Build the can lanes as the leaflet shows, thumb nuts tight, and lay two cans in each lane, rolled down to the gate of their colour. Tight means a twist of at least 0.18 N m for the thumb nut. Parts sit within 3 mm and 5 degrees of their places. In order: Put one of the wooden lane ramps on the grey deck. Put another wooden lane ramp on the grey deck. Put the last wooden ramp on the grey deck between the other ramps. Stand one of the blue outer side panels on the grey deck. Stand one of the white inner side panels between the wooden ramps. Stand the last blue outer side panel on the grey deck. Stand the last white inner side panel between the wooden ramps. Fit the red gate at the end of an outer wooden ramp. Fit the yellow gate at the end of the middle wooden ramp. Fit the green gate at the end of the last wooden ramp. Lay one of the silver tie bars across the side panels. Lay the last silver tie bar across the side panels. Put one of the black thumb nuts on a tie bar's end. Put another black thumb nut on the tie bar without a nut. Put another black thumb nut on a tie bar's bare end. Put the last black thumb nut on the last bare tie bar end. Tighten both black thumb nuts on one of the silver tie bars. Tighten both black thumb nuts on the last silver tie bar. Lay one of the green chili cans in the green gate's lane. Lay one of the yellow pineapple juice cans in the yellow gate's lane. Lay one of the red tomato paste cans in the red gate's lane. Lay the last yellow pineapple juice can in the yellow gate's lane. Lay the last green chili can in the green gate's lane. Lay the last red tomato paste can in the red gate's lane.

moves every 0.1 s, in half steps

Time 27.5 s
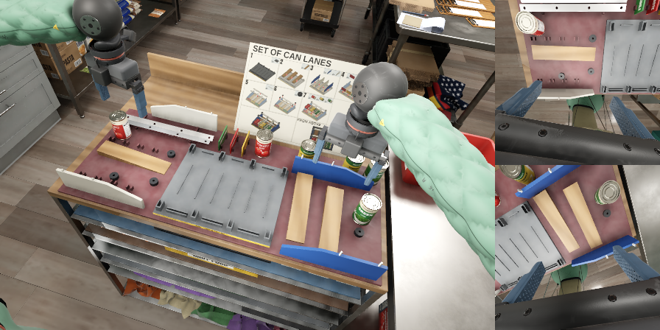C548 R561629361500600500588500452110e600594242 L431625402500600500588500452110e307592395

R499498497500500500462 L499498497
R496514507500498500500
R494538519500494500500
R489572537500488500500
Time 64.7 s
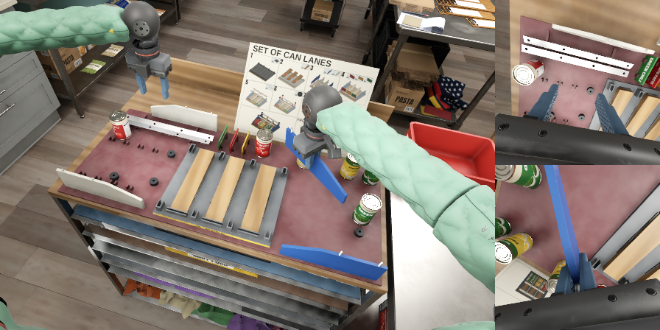C548 R553659390514599506413515453008e591586269 L440644440500600499597500474060e319600404

R421510454505586487500e462452531
R420512451502586485500e456452542
R425510454499580486500e454456550
R441508463499564490500e460468547
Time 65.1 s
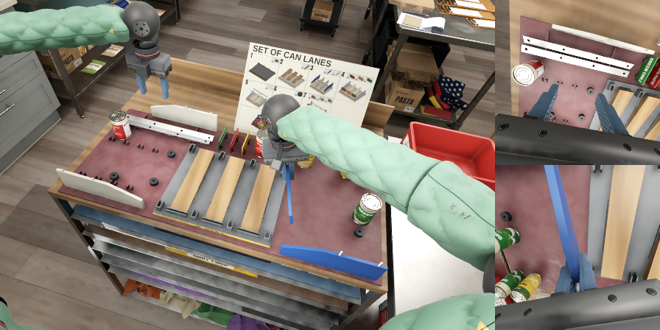C548 R537662380525597496404525510008e582575274 L440644440500600499597500474060e319601404

R456506471499546493500
R476502482499526497500
R491500491498510499500
hold
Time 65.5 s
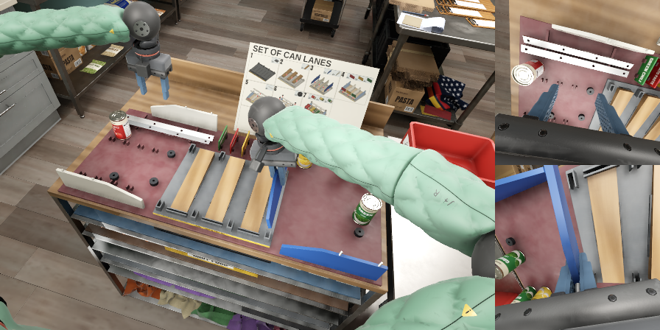C548 R533663377526596491407528526008e578571277 L440644440500600499597500474060e319600404

R501496498500500500500
hold
R499496497
R499504497
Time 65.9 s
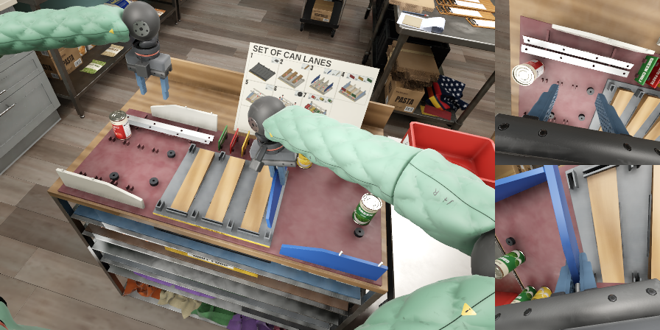C548 R532663378526596491407528526008e578571277 L440644440500600499597500474060e319600404

R499534497
R502558497
R502556497
R501536498
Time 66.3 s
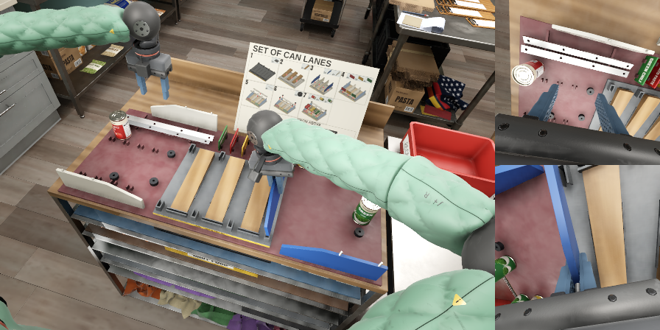C548 R533674378526596491407528526008e579575280 L440644440500600499597500474060e319600404

R499520497e497512521
R499510497
R501502498
R503500502
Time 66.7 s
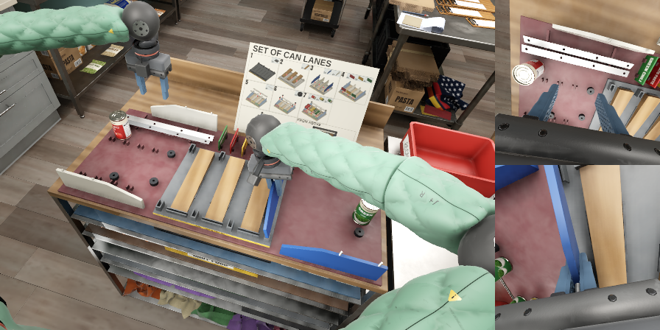C548 R532676378527596491407528526008e579576281 L440644440500600500597500474060e319600404

R504500505
R503500504
hold
R503498499
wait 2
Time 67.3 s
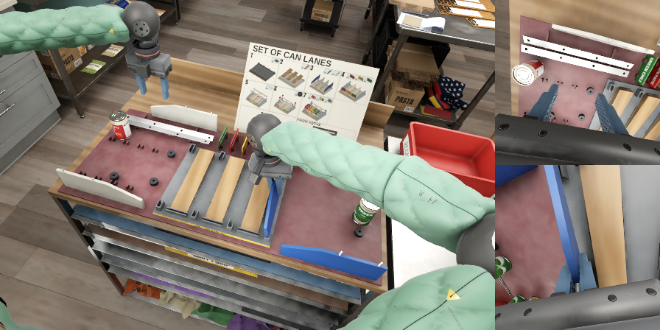C548 R533676379527596491407528526008e579576282 L440644440500600499597500474060e319600404

R502500497500502500500
R500500496
R497500496
R495500497499500502500
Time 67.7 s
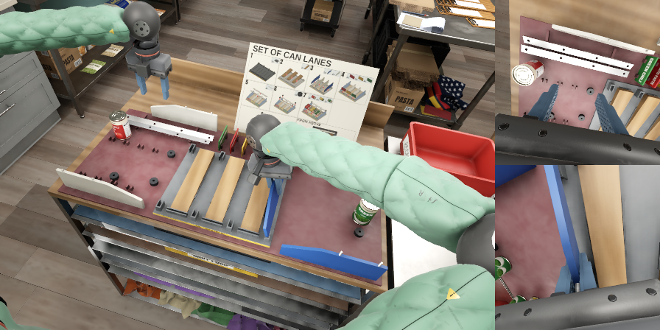C548 R533676379527596492408528526008e579576282 L440644440500600499597500474060e319600404

R497502496501500510500
R499502497504500521500
R502504497507500524500
R503506495507502524500
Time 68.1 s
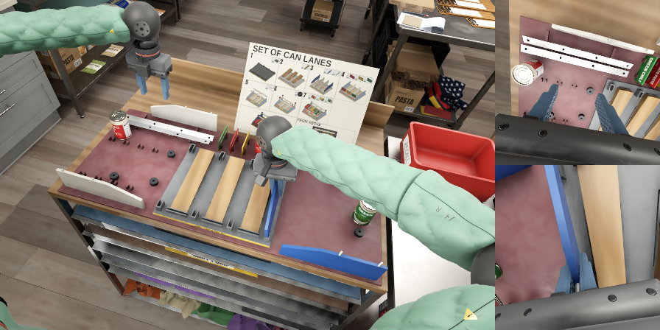C548 R533677378515599495405515527008e584581278 L440644440500600500597500474060e319600404

R503508495504502525500
R502508497505500524500
R502508497504500514500
R499506497503500506500
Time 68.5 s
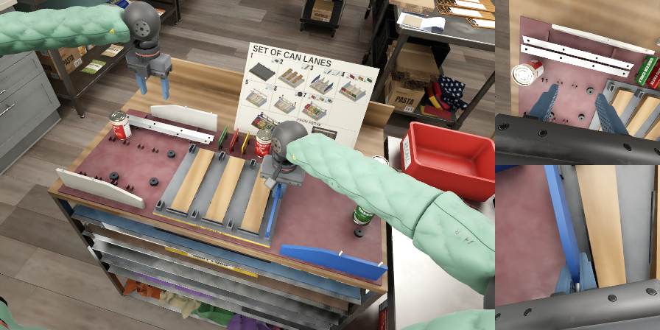C548 R534679378501600498404502527008e590588272 L440644440500600499597500474060e319601404

R499506497
R499506497503500502500
R499504497
hold
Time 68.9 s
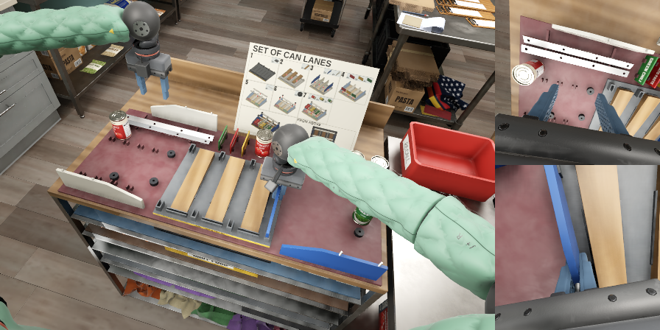C548 R534681378500600500404500527008e591589271 L440644440500600499597500474060e319601404

hold
R499500497500500500518
R499498497
hold
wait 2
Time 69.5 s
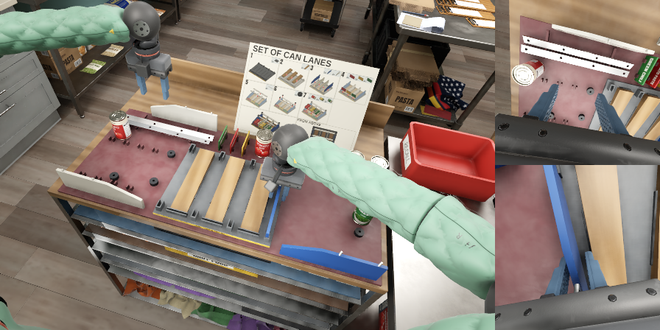C548 R533681378500600499404500527026e591589271 L440644440500600499597500474060e319601404

R502496497
Re495500513
hold
hold
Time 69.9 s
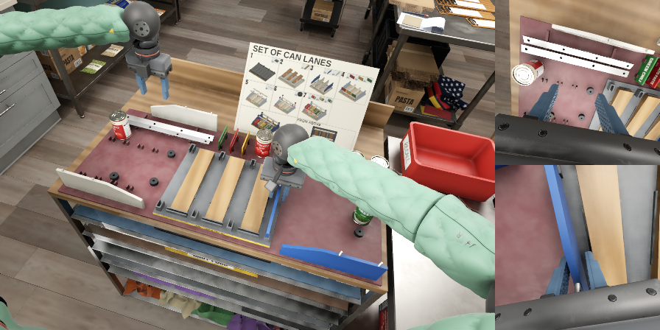C548 R534681378500600499404500527026e591588271 L440644440500600499597500474060e319600404

hold
R501472498 L508506507500478500470
R501444498 L518516517500456500500
R499414497 L528526524502436501500e542496514
